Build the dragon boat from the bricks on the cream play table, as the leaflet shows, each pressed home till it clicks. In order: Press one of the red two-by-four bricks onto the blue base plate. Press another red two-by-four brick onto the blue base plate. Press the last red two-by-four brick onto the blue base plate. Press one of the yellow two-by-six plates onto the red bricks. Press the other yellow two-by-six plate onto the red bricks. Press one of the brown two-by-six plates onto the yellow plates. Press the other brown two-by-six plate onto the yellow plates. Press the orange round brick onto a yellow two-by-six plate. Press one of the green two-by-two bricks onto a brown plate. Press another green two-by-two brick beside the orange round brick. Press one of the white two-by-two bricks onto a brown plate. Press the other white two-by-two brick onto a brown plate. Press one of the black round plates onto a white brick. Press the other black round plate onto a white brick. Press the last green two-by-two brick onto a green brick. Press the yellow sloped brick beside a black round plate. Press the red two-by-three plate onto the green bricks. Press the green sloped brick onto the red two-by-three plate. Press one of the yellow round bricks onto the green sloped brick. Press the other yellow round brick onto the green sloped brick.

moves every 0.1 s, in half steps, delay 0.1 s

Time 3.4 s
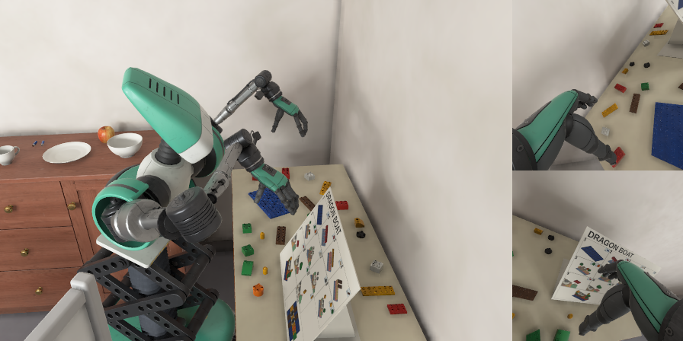C530 R509683519500600501595500468096t515488623i521606624m504606625r487607622l472604602e463639444 L525679634499600500405499532096t515512623i521394624m504394625r487393622l472396602e444688659

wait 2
Li501500500r500511501l500502501
Li502500500m501500500r500542494l502524507
Li502500500m502500500r502563467l506554496
Lr503549448l507560468
Ll505537455
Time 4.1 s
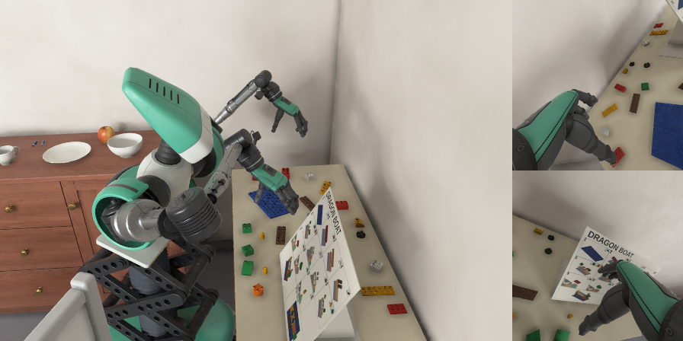C530 R509683519500600501595500468096t515488623i521606624m504606625r487607622l472604602e463639444 L525679634499600500405499532096t515512623i523395624m505394625r488439612l474425609e444688659

Lr501503481l501510466
Ll500500486
Li500502501r500500495l500499494
L505506497500502500500t500494501i500509501m500506500
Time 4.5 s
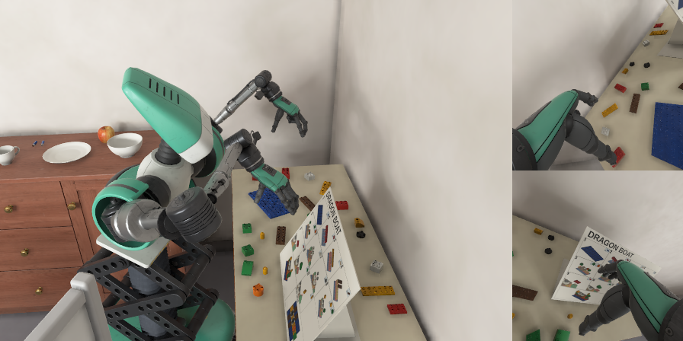C530 R509683519500600501595500468096t515488623i521606624m504606625r487607622l472604602e463639444 L525679634499600500405499532096t515512623i523394624m506394625r490460570l478462563e444688659

L512516490500506500500t500489501i500514501m500512500
L521528483500512500500t500488501i501512500m500512500
L530538478500520500500t500487500i501510500m500512500
L534546475500526500500t500488500i500511500m500512500
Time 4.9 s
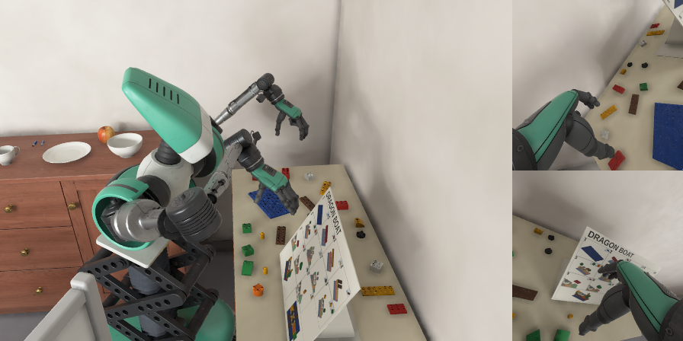C530 R509684519500600501595500468096t515488623i521606624m504606625r487607622l472604602e463639444 L528684632499600500408499539078t515500624i524409626m506406625r490460566l479461560e445688659

L539552472500532500500t500487500i500510500m500512500
L542556468500534498500t500494500i500502500m500502500
L544556469498534498500t501479498i499508499m500509499r500499498l500499498
L544554469498532500500t500498500i500502500m500503500r500499500l501500500
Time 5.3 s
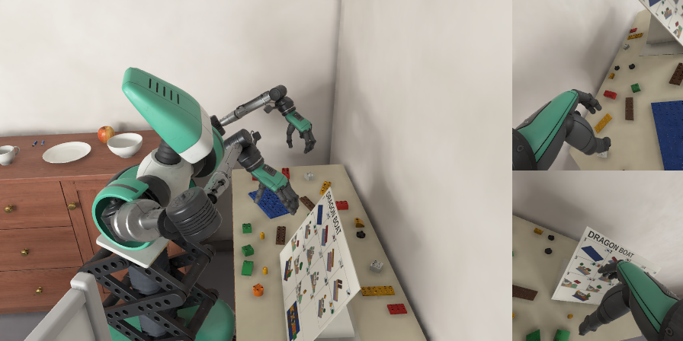C530 R509684519500600501595500468096t515488623i521606624m504606625r487607622l472604602e463639444 L537696625499600500420499560054t515487624i524419626m506417625r490460566l479461560e450686660

L541552470500532500500t500490499i500507499m500508499r500500499l500500499
L534546475500528498500t499508500i500498500m500499500r500500501l500500501
L528538478500522498500t500506500
R498498500 L521528483500514498500
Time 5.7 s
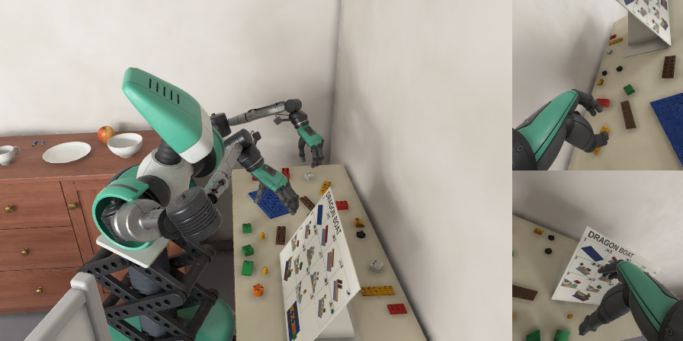C530 R509684519500600501595500468096t515488623i521606624m504606625r487607622l472604602e463639444 L545705620499600500434499575040t515479624i523424625m506423625r490460565l479461559e455683660

L516520488500508498500
L509512493
hold
hold
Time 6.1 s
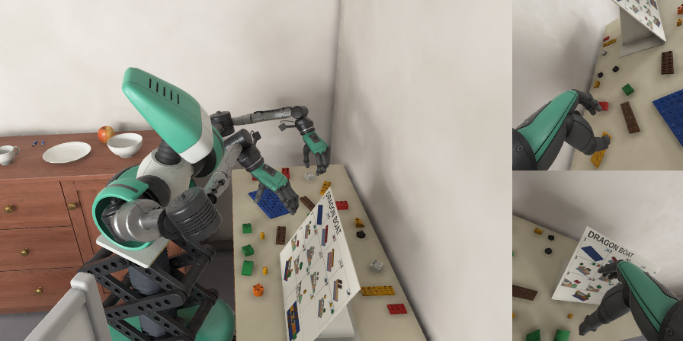C530 R509683519500600501595500468096t515488623i521606624m504606625r487607622l472604602e463638444 L548710617499600500440499580050t515485624i523421625m506421625r490460566l478461560e459681659

hold
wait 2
L500498498
hold
hold
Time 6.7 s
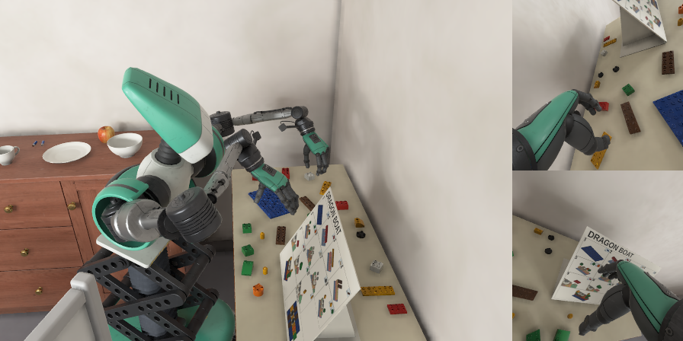C530 R509683519500600501595500468096t515488623i521606624m504606625r487607622l472604602e463639444 L549710617500600500440500580050t515486624i523421625m506421625r490460566l478461560e459681659

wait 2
L498498502e505512497
Le505524495
Le505530493
Le508532491
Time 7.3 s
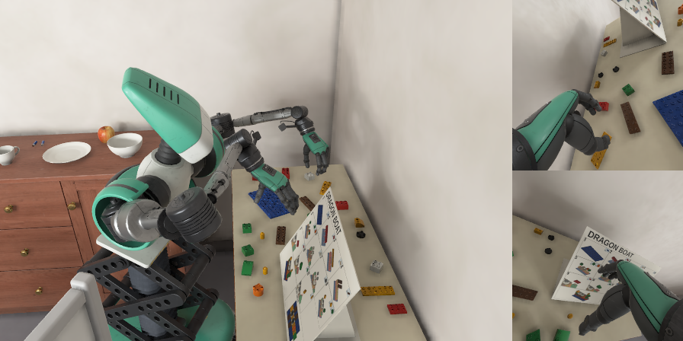C530 R509683519500600501595500468096t515488623i521606624m504606625r487607622l472604602e463639444 L548710617500600500440500580050t515486624i523421625m506421625r490460566l478461560e459684659

L500498500e510532489
L500500502e512536488
Le515538484
Le515540482
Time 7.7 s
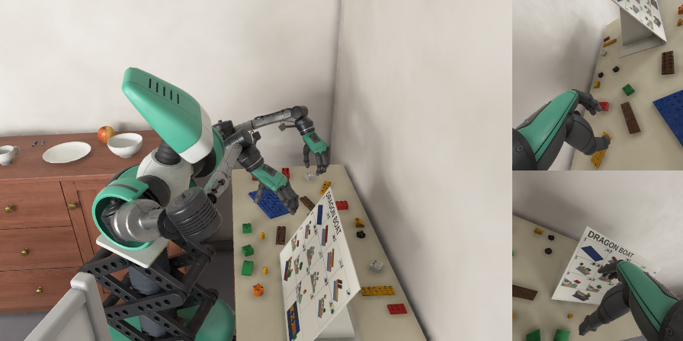C530 R509683519500600501595500468096t515488623i521606624m504606625r487607622l472604602e463639444 L548710617500600500440500580050t515486624i523421625m506421625r490460566l478461560e461691657

Le518540479
L498498502e518544477
Le520538475
R500500500 L500500500
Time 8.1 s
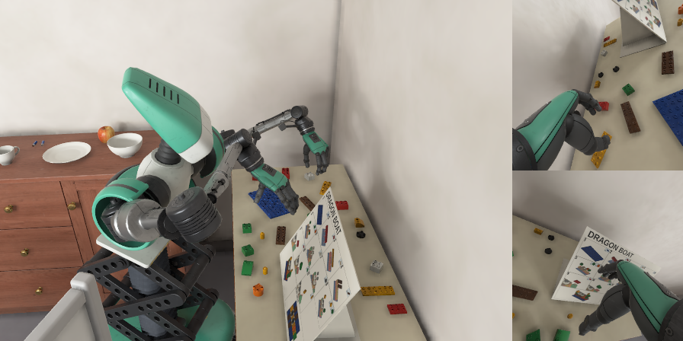C530 R509683519500600501595500468096t515488623i521606624m504606625r487607622l472604602e463639444 L548710617500600500440500580050t515486624i523421625m506421625r490460566l478461560e466703651

hold
hold
hold
L502500498
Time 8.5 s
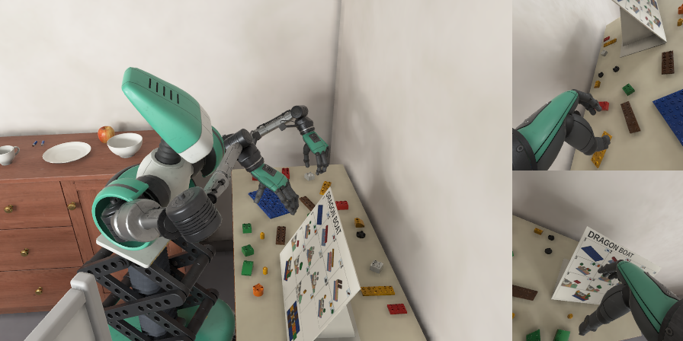C530 R509683519500600501595500468096t515488623i521606624m504606625r487607622l472604602e463638444 L548710617500600500440500580050t515486624i523421625m506421625r490460566l478461560e466703650

L509506491500504500500
L519514485500508500500
L528520480500516500500
L534524477500524500500
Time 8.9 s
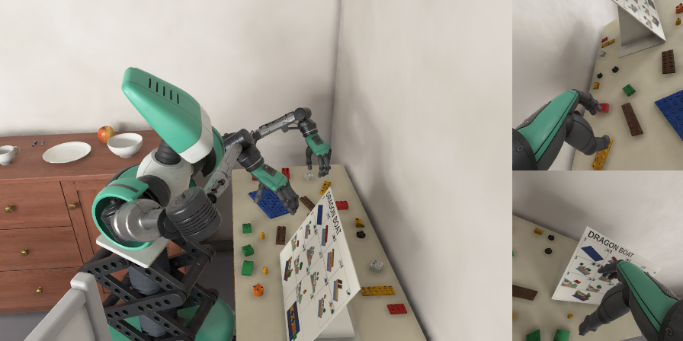C530 R509683519500600501595500468096t515488623i521606624m504606625r487607622l472604602e463638444 L551712614499600500444499583050t515486624i523421625m506421625r490460566l478461560e468702650

L539530474500530500500e539472496
L541532470498532500500
L543534471498534500500
L545536471500534498500
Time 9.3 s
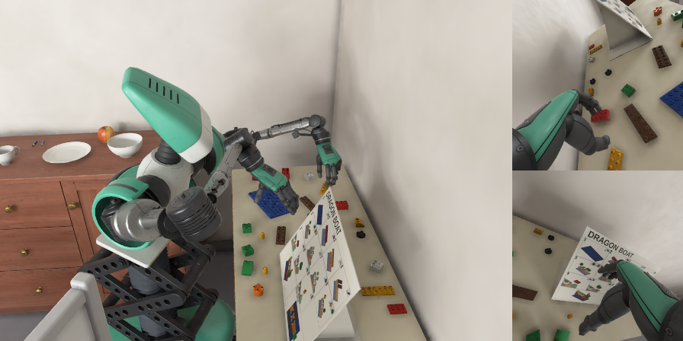C530 R509683519500600500595500468096t515488623i521606624m504606625r487607622l472604602e463638444 L560719608498600500464499593050t515486624i523421625m506421625r490460566l478461560e476695650

L545534471500532498500
L541532472498530498500
L534530475498526498500
L526526480500520498500
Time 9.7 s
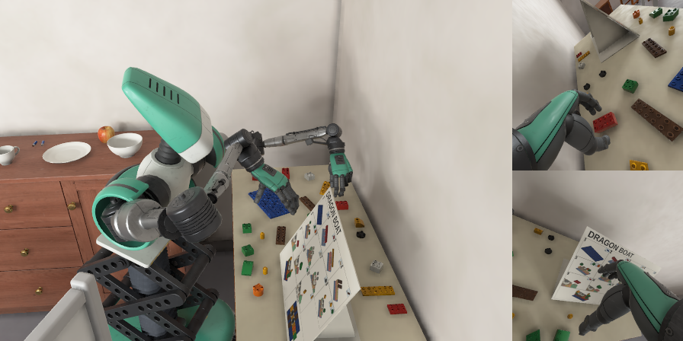C530 R509684519500600500595500468096t515488623i521606624m504606625r487607622l472604602e463638444 L569727602499600500488500599050t515486624i523421625m506421625r490460566l478461560e489697640

L516522486
L507520493500504500500
L502512498
hold
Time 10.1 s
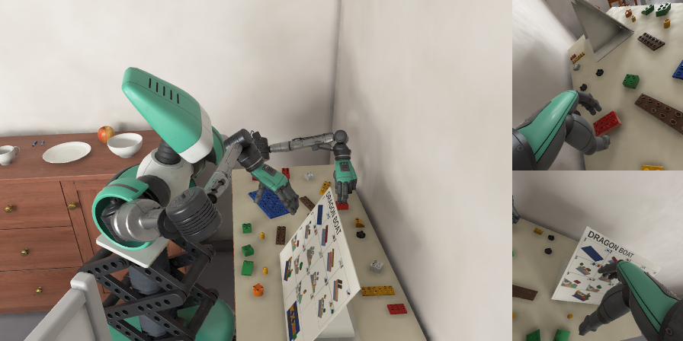C530 R509683519500600501595500468096t515488623i521606624m504606625r487607622l472604602e463638444 L572732599499600500495500600050t515486624i523421625m506421625r490460566l478461560e495699634

hold
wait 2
L501506496t500498500
L502512490t500492500i500503500m500503500r500500499l500500499
L500518490t500497500i500502500m500502500r499500500l501500500
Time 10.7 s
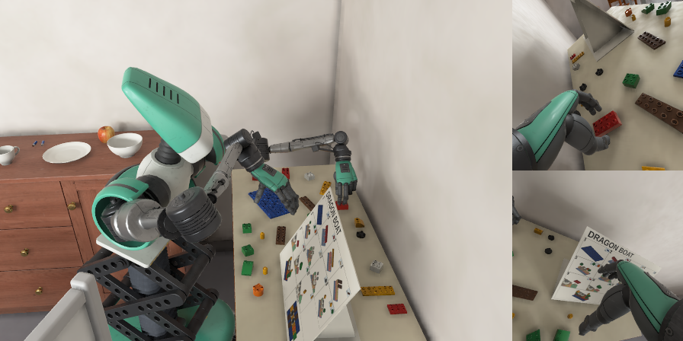C530 R509683519500600501595500468096t515488623i521606624m504606625r487607622l472604602e463638444 L573733599499600500495500600049t515484624i523421625m506421625r490460566l478461560e495699634

L499520494t500495500i500503500m500502500
L500520498t500502500i500501500
L500518500
L500512500r501500500
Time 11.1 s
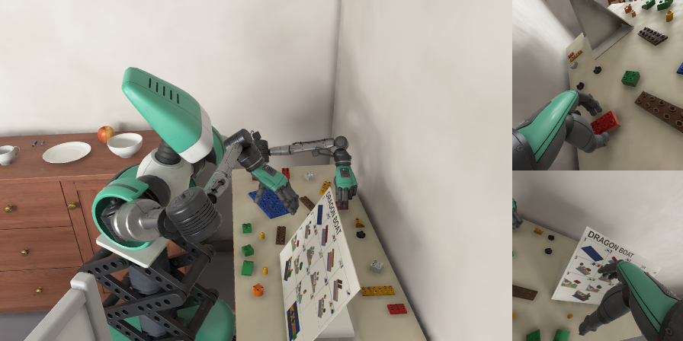C530 R509683519500600501595500468096t515488623i521606624m504606625r487607622l472604602e463638444 L573738597499600500495500600043t515482624i523424625m506423625r489460566l479461560e494701633

hold
L500500500
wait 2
L498500500t500495500i501505500m500505500
Lt500489500i501511500m500510500
Lt500489500i500511500m500511500
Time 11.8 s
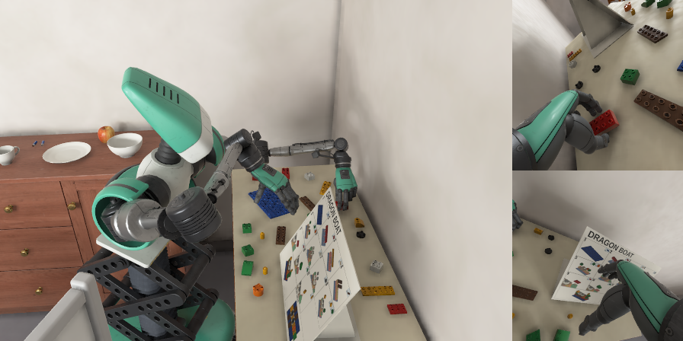C530 R509683519500600501595500468096t515488623i521606624m504606625r487607622l472604602e463638444 L573739597499600500495500600042t515482624i523425625m506424625r490460566l479461560e494701633

Lt500496500i500501500m501504500
L500488500t501490497i499504498m500503498r500500499l500500499
L500478500t503474491i498512496m500510495r500500497l500500497
L500472500t504461483i497520493m499518492
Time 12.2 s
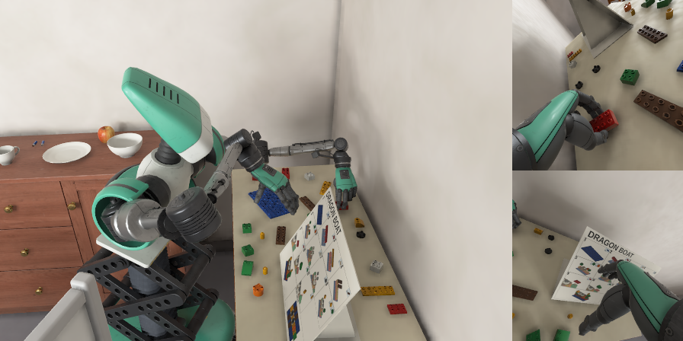C530 R509683519500600501595501468096t515488623i521606624m504606625r487607622l472604602e463638444 L573738597499600500495500600028t515475624i524432625m506431625r491460566l479461559e494701633

L500470500r500500497l500500497
L500474502t504462483i497522493m499520492r499500497
L500482502l501499498
L500492500r500500497l501499498
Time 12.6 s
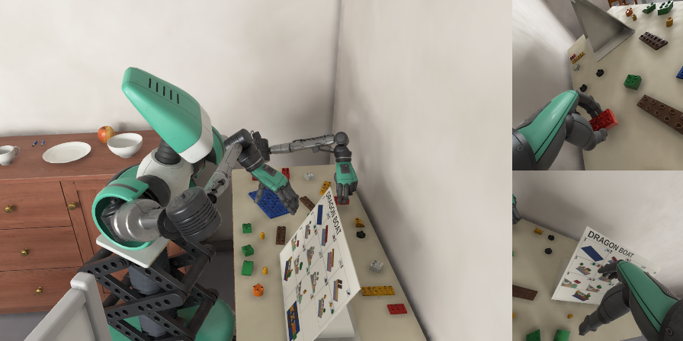C530 R509683519500600501595500468096t515488623i521606624m504606625r487607622l472604602e463638444 L573731598499600500495500600025t515473624i523432625m506432624r490460561l479461555e495699633

hold
Lr500499497l500500498
hold
L500498500t504463484i499520493m499518493r500499498l500499498
R498490500 L500490500
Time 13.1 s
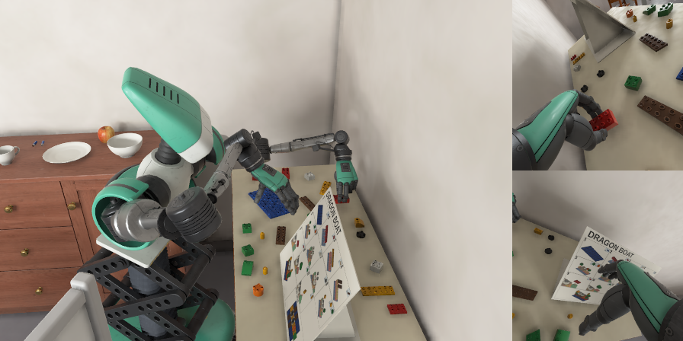C530 R509683519500600501595501468096t515488623i521606624m504606625r487607622l472604602e463638444 L573731597499600500495500600025t515473624i523433625m506433624r490459558l479460553e495699633

R498478502e496488501 L498476500500502498500t504464484m500517493r500499498l500499499e499484494
R496464501500500498500e491474503 L498462500i497519494e496466489
R496454501e487460504 L498452502500500498500t504465485r499499499e496454485
R496450499e487458504 L496448499t503466486i497518494r499499499e498452486
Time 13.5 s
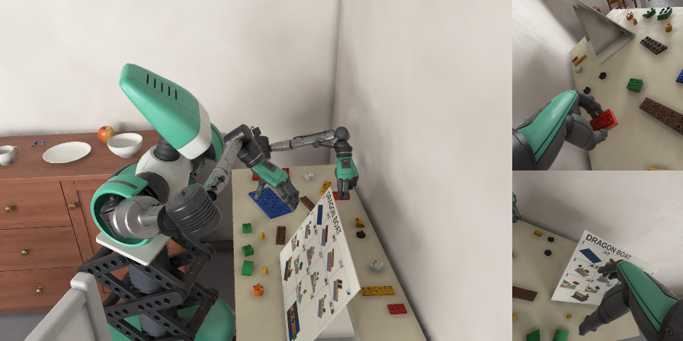C530 R509679520500600501595500468096t515488623i521606624m504606625r487607622l472604602e462635444 L573726597500600500496500600025t515473624i524433625m506432625r490458556l478458551e495695632

R498448500498500500500e487458506 L500448500m499516493e498452486
R500456500e487458506 L502456500500500500500e498454488
R500464500500500500500e487462504 L500464500e496456489
R500462500e488462502 L498464500e496454489
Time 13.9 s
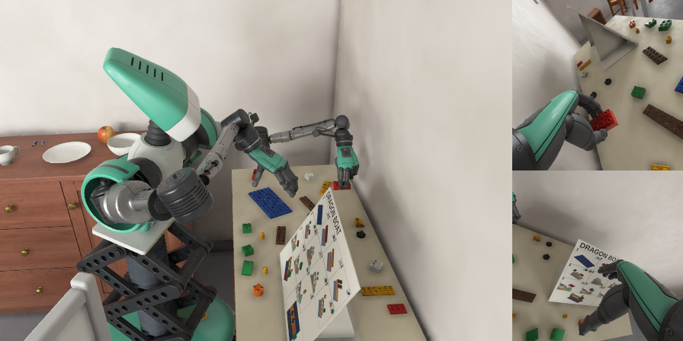C530 R508668520501600500595499468096t515488623i521606624m504606625r487607622l472604602e459626446 L573715598501600500496501600025t515473624i524433625m506432625r490457556l478458551e495685629

R500460498e485460504 L498460500e496452487
R500460498e485458504 L500458500e498450488
R500464500e487460504 L500462500e498452488
R500462500e487460504 L500464500e498452488
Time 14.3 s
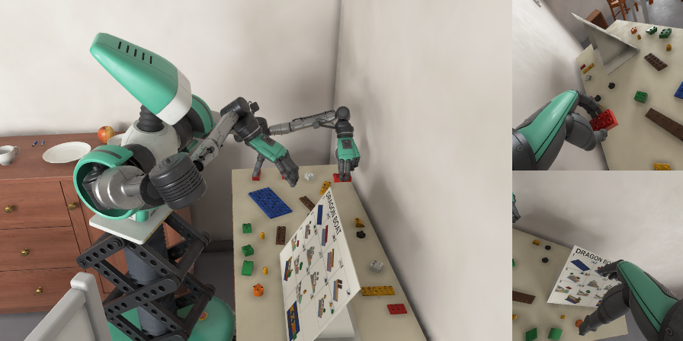C530 R508658519501600500595499468096t515488623i521606624m504606625r487607622l472604602e455615447 L573705598500600499496501600025t515473624i524433625m506432625r490457556l478458551e494671626

R500458500e487460504 L500460500e498450488
R500460500e489460504 L500458500e498450488
R500462500e489460504 L500460500e498450488
R500460498e489460504 L500462502t504467486e498450488
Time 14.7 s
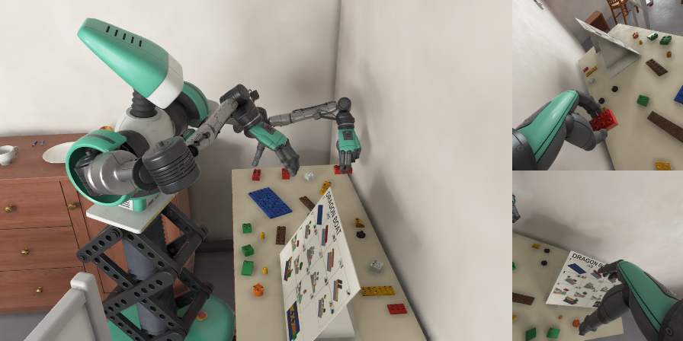C530 R508650520501600500595499468096t515488623i521606624m504606625r487607622l472604602e453608447 L573698597500600499496501600025t515473624i524433625m506432625r490457556l478458551e494663624

R500460498e489460502 L500462500e498448488
R500464498e491462503 L500464500502500500500e500448486
R500472500500500502500e493466503 L500472500e500450486
R502484500e496478501 L500484500e500466488
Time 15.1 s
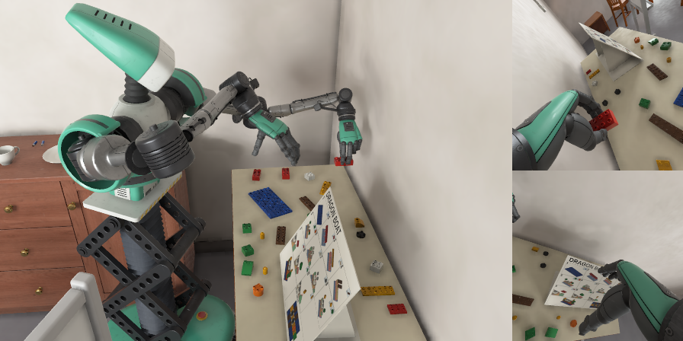C530 R508642519501600500595499468096t515488623i521606624m504606625r487607622l472604602e451599448 L573689598500600500496500600025t515473624i524433625m506432625r490457556l478458551e494652621

L500494500e501488494
L500502498500500502500
hold
hold
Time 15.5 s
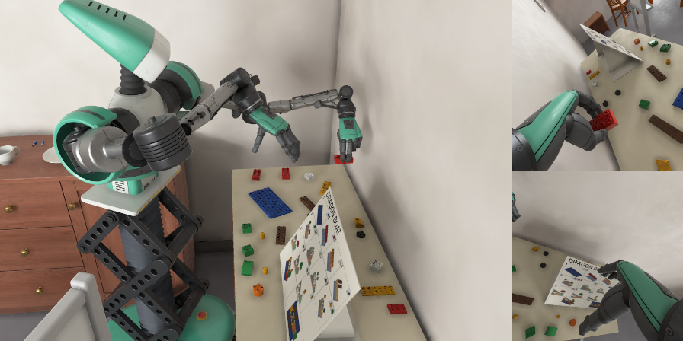C530 R509640519500600500595500468096t515488623i521606624m504606625r487607622l472604602e451597448 L573688597499600500496500600025t515473624i524433625m506432625r490457556l478458551e494647619

R498496500 L498494502
hold
B496505503
B488513509
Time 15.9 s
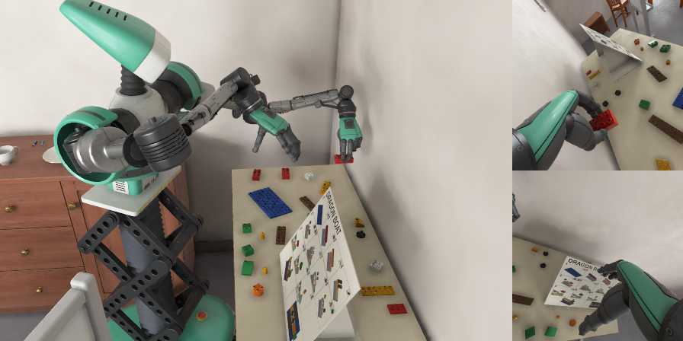C530 R509640519500600500595500468096t515488623i521606624m504606625r487607622l472604602e451597448 L573688598499600500496500600025t515473624i524433625m506432625r490457556l478458551e494647619

R499496508500500500500 B481520514
R493494515 B477525517
B474528519
B475527519
